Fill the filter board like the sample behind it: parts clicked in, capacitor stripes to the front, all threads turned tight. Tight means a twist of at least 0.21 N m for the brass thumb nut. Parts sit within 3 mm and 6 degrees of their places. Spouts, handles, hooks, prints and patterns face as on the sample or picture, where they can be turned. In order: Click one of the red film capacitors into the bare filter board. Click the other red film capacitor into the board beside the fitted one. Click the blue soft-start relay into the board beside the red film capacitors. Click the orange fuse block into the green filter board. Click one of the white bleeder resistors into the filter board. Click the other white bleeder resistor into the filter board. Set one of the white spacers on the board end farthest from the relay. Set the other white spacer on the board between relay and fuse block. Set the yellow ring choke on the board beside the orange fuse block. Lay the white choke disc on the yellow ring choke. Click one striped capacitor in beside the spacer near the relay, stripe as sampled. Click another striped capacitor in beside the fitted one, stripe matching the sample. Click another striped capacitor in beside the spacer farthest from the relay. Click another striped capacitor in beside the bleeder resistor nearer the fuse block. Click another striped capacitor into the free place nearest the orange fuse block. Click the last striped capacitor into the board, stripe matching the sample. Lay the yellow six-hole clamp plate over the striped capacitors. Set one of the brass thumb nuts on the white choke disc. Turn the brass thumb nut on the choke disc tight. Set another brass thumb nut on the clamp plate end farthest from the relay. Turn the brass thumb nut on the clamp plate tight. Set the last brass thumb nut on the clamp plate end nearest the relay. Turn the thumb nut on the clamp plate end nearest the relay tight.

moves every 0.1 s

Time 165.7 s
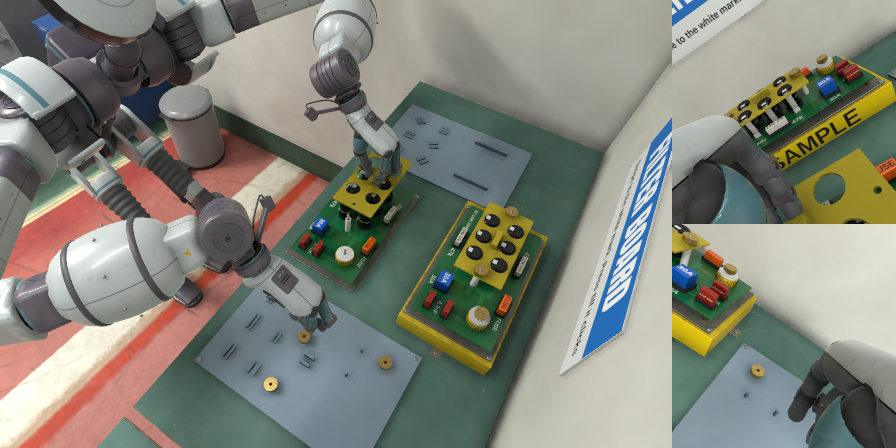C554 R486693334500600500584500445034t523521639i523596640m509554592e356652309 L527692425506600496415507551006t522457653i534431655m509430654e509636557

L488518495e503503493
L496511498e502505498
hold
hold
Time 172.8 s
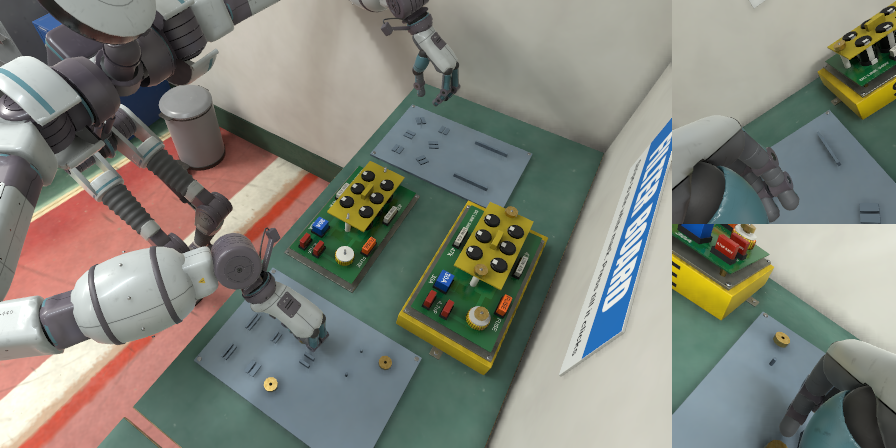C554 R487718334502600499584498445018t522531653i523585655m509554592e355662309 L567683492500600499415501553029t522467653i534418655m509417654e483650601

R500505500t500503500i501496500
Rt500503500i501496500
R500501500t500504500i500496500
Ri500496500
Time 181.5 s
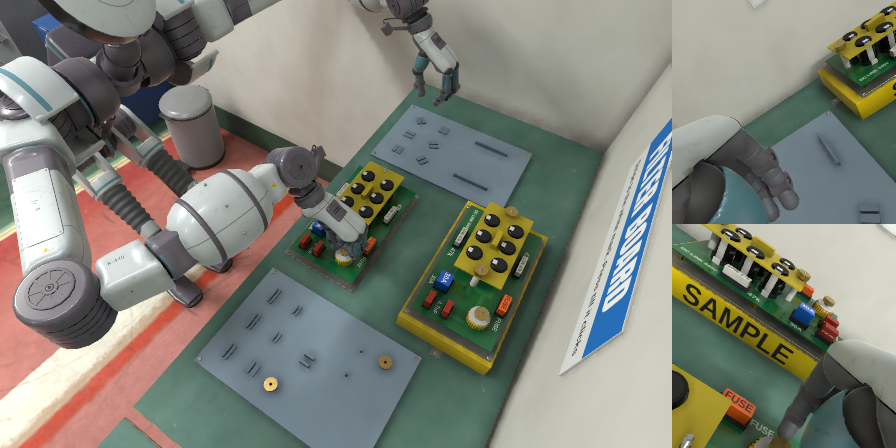C554 R509709383503600498584496446015t521534653i524581654m509556587e397658322 L567683492500600499415501553029t522467653i534418655m509417654e483650601

Rt492500500i507501500
Rt486504500i513496500
Rt484508500i515492500
Rt489509500i510491500
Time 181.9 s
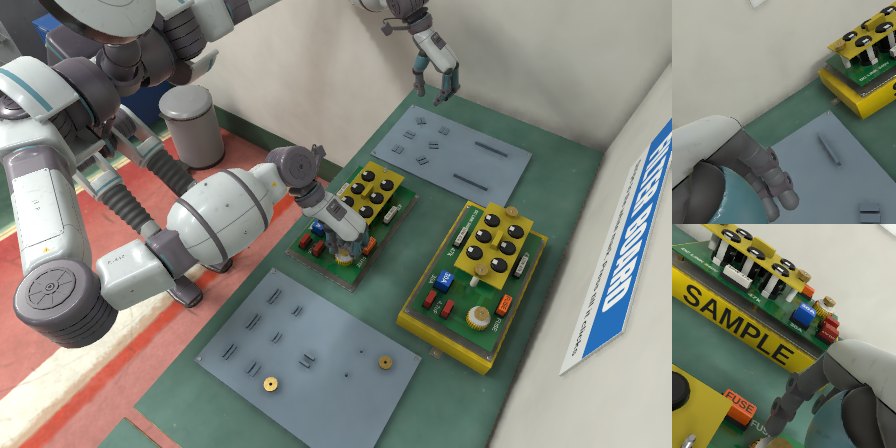C554 R509709383503600498584496445008t505538653i539577655m509556587e397658322 L567683492500600499415501553029t522467653i534418655m509417654e483650601

Rt499511500i502490499
Rt509513499i495487497
Rt512514498i492486496
Rt514508499i494491497
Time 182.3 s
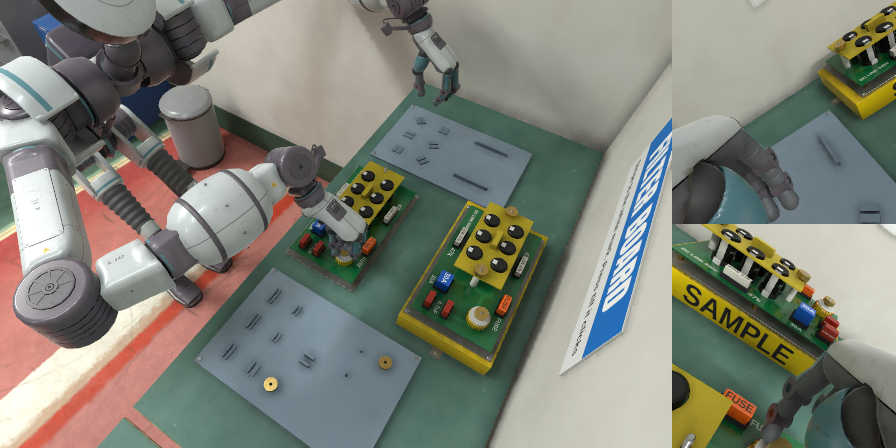C554 R509709383503600498584496445000t506545653i538570655m509556587e397658322 L567683492500600499415501553029t522467653i534418655m509417654e483650601

Ri494491496
Rt513509499i494491496
Rt513510497i494490495
Rt513511496i493490495
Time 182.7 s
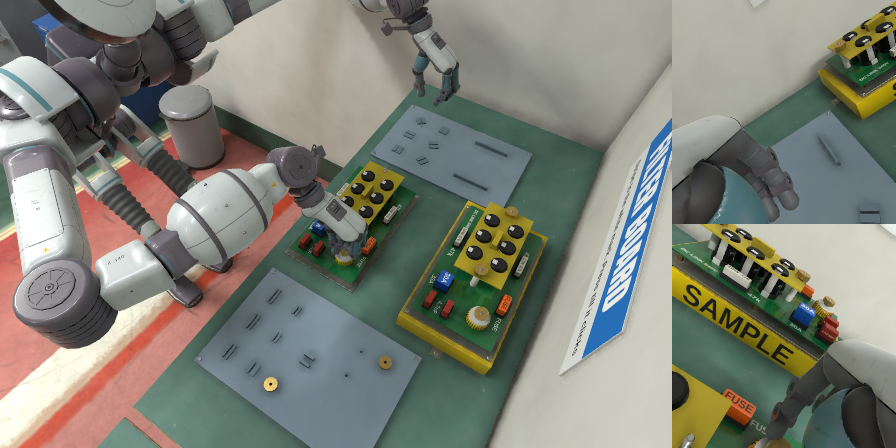C554 R509709383503600498584496445004t511540654i534574655m509556587e397658322 L567683492500600499415501553029t522467653i534418655m509417654e483650601

Rt514512496i494489495
Rt513513495i494488495
Rt512515495i496487495
Ri497486496
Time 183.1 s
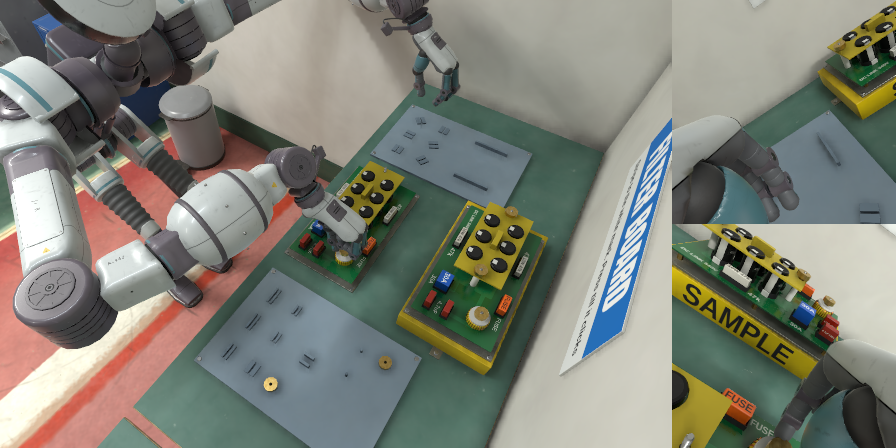C554 R509709383503600498584496445009t519537653i525577655m509556587e397658322 L567683492500600499415501553029t522467653i534418655m509417654e483650601

Rt503499500i498502500
Rt501496500i499505500
Rt500496500i501505500
Rt495498500i505502500
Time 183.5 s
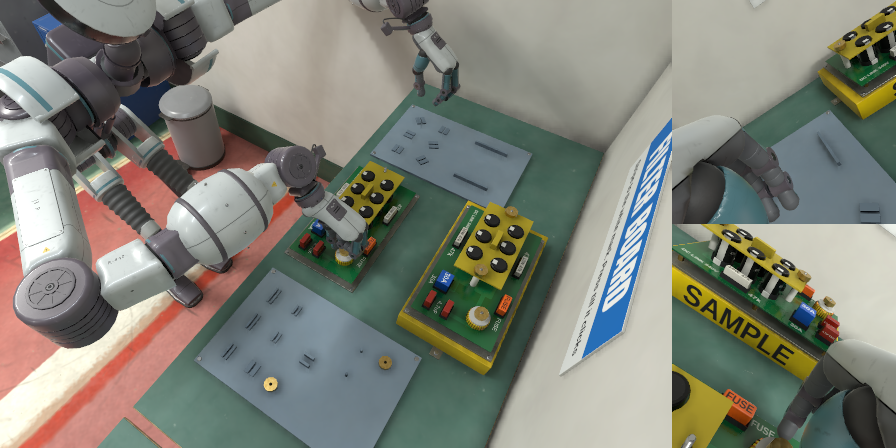C554 R509709383503600498584496446016t521533653i524582655m509556587e397658322 L567683492500600499415501553029t522467653i534418655m509417654e483650601

Rt488502500i511498500
Rt484507500i515493500
Rt486509500i513492500
Rt495510499i505491499
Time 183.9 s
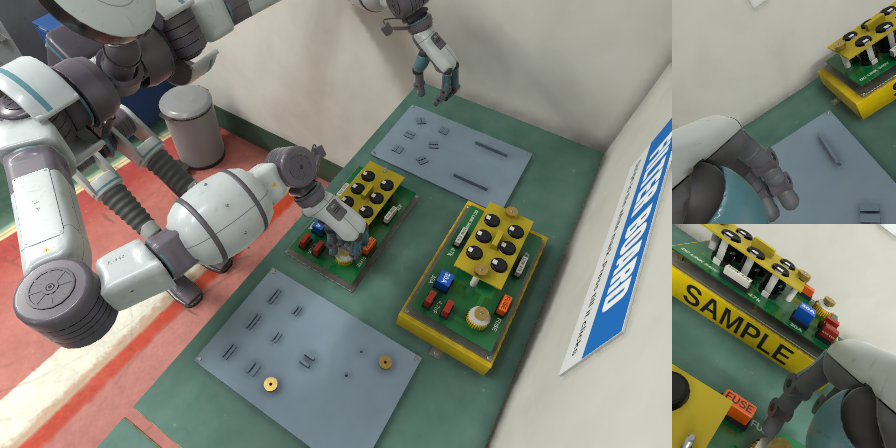C554 R509709383503600498584496445006t503540654i541575655m509556587e397658322 L567683492500600499415501553029t522467653i534418655m509417654e483650601

Rt505512499i497489498
Rt512514498i493486496
Rt514509500i494490497
Ri494491497
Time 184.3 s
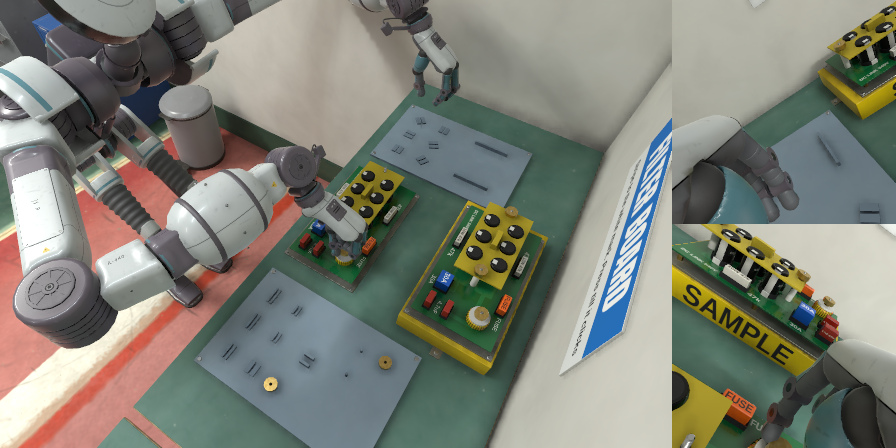C554 R509709383503600498584496445000t507544653i538571655m509556587e397658322 L567683492500600499415501553029t522467653i534418655m509417654e483650601

Rt513508499
Rt514509498i494490496
Rt514510497i493490495
Rt515511496i493490495
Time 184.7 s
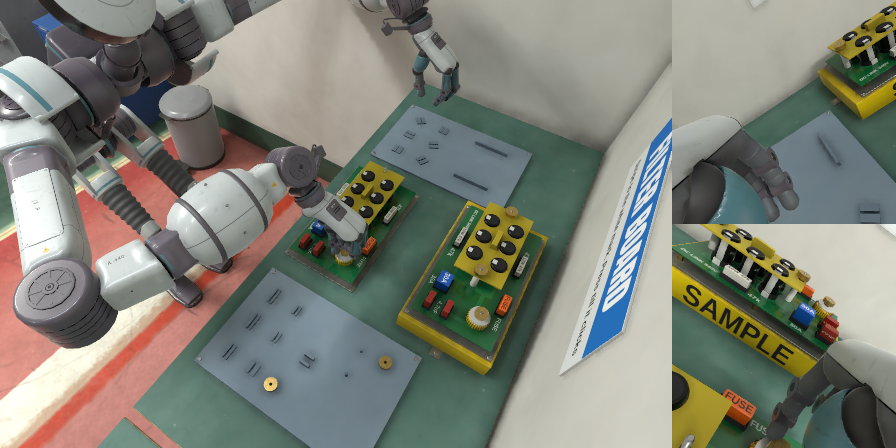C554 R509709383503600498584496445004t510541653i534574655m509556587e397658322 L567683492500600499415501553029t522467653i534418655m509417654e483650601

Rt515512496i493489495
Rt515514495i495487495
Ri497486495
Rt505500500i497501500
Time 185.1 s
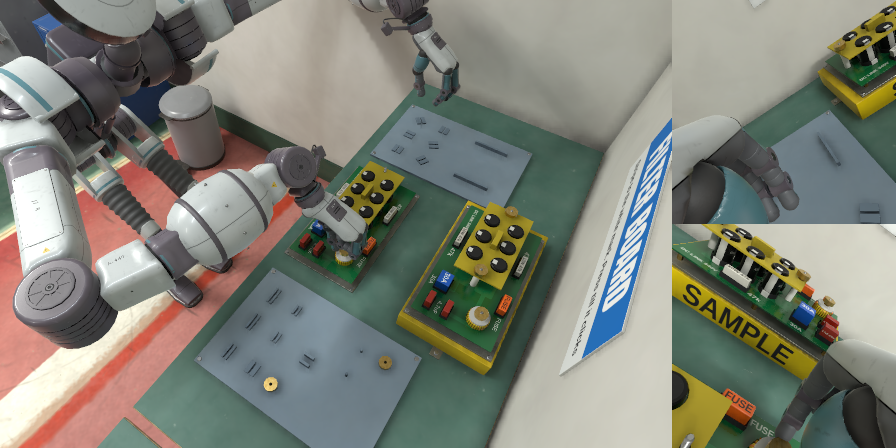C554 R509709383503600498584496445010t519536653i525577655m509556587e397658322 L567683492500600499415501553029t522467653i534418655m509417654e483650601

Rt503498500i499503500
Rt502497500i500505500
Rt499498499i503503499
Rt491500500i509500500
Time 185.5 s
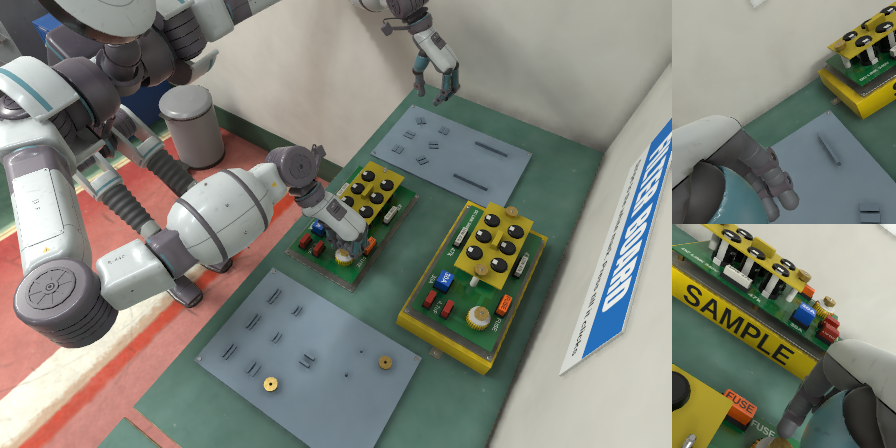C554 R509709383503600498584496445016t520533653i526582655m509556587e397658322 L567683492500600499415501553029t522467653i534418655m509417654e483650601

Rt485505500i514495500
Rt484509500i514491500
Rt491510500i508491500
Rt501511499i500490498
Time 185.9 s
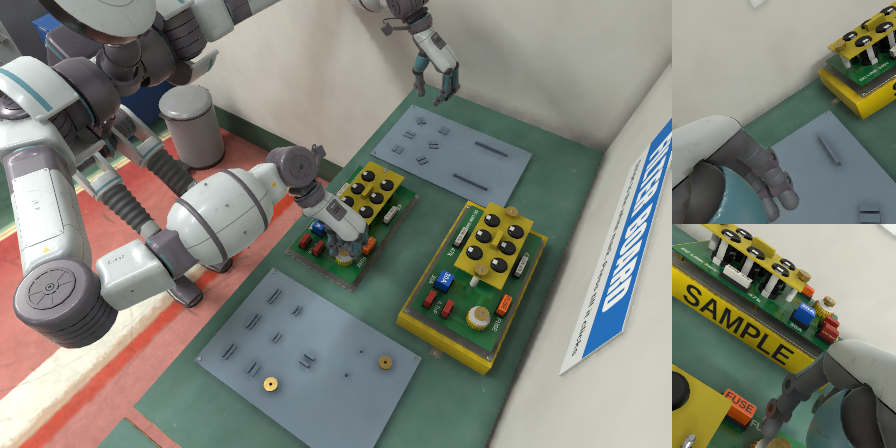C554 R509709383503600498584496445003t503542653i541573655m509556587e397658322 L567683492500600499415501553029t522467653i534418655m509417654e483650601

Rt510513499i494487497
Rt512514498i492486496
Rt513509499i493490497
Rt513509499
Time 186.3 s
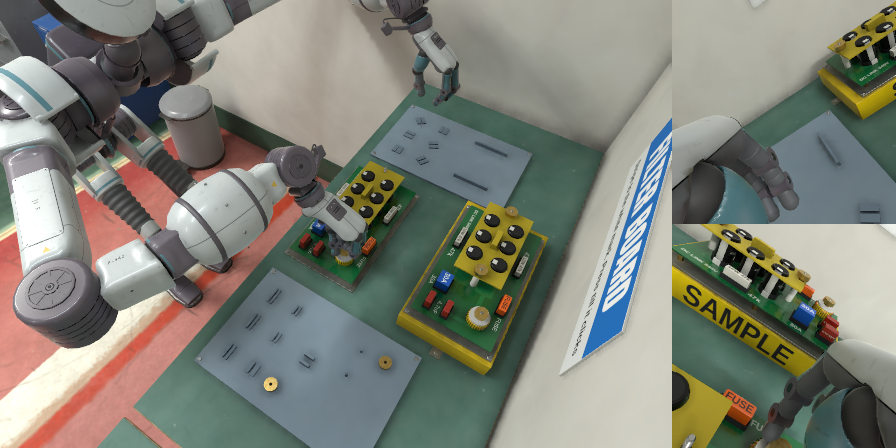C554 R509709383503600498584496445000t506544653i538571655m509556587e397658322 L567683492500600499415501553029t522467653i534418655m509417654e483650601

Rt514509498i494490495
R500501500t515510497i494490495
Rt515511497i493490495
Rt516513496i494488495
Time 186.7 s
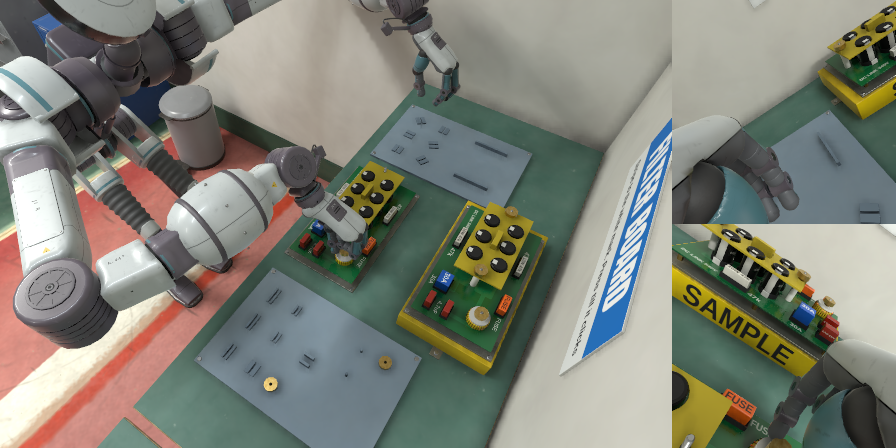C554 R509709383503600498584496445007t511539653i532575655m509556587e397658322 L567683492500600499415501553029t522467653i534418655m509417654e483650601

Rt514514496i494487495
Rt512515495i496486495
Rt509516495
Rt501499499i498502500
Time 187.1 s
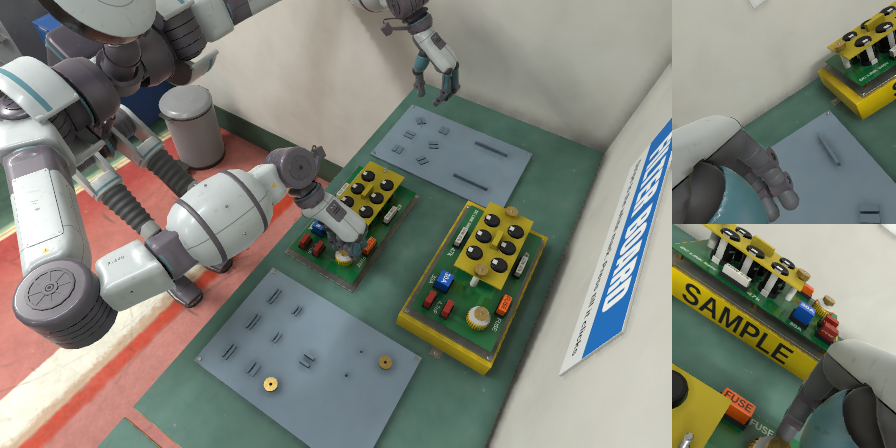C554 R509709382503600498584496445010t522537653i524577655m509556587e397658322 L567683492500600499415501553029t522467653i534418655m509417654e483650601

Rt500496499i500505500
Rt498496500i501505500
Rt493499500i506502500
Rt487503500i512497500
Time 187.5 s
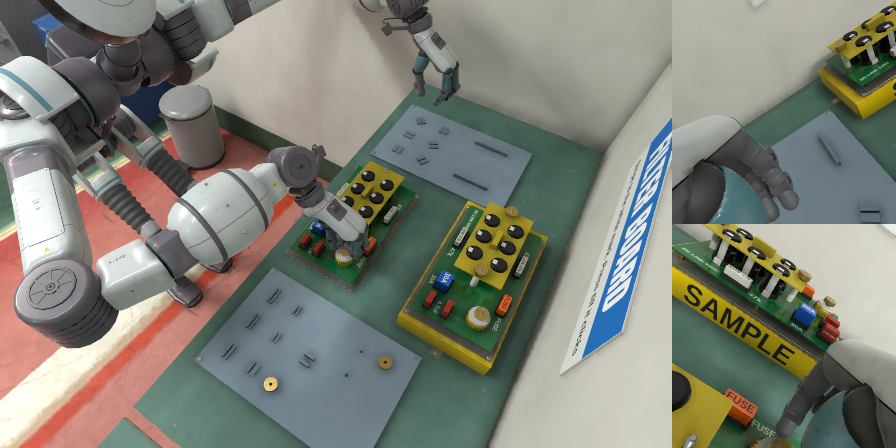C554 R509709383503600498584496445016t517533653i528582655m509556587e397658322 L567683492500600499415501553029t522467653i534418655m509417654e483650601

Rt484508500i515493500
Rt488509500i511491500
Rt497510500i504491499
Rt507513499i496488497
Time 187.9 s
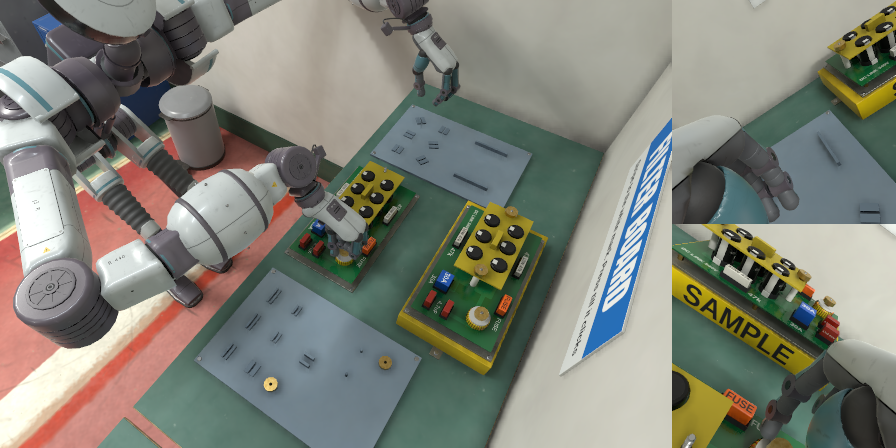C554 R509709383503600498584496445000t504543653i540571655m509556587e397658322 L567683492500600499415501553029t522467653i534418655m509417654e483650601

Rt512514498i493486496
Rt513509499i494490497
Rt513508499i495491497
Rt513508499i494491496
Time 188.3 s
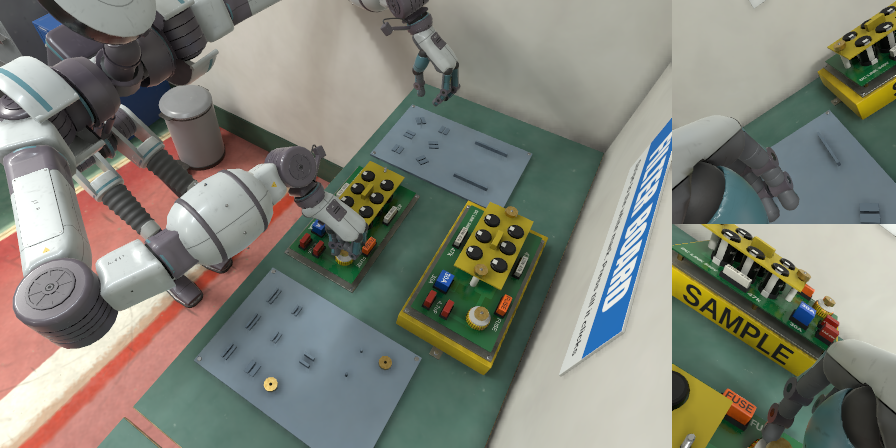C554 R509709383503600498584496445000t508543653i537571655m509556587e397658322 L567683492500600499415501553029t522467653i534418655m509417654e483650601

Rt513509498i493491496
Rt514510497i493491495
Rt514512496i493490495
Rt514513495i494488495
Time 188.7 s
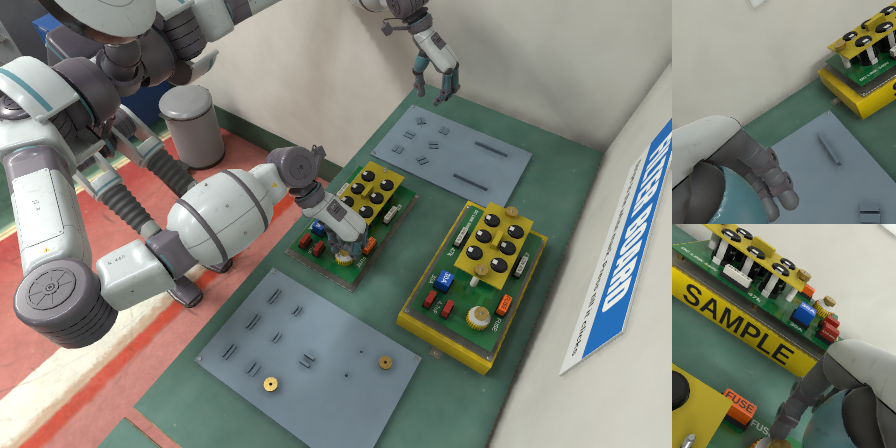C554 R509709383503600498584496445007t514538653i529576655m509556587e397658322 L567683492500600499415501553029t522467653i534418655m509417654e483650601

Rt513514495
Rt512516495i498487496
Rt504500500i497502500
Rt502497500i498505500
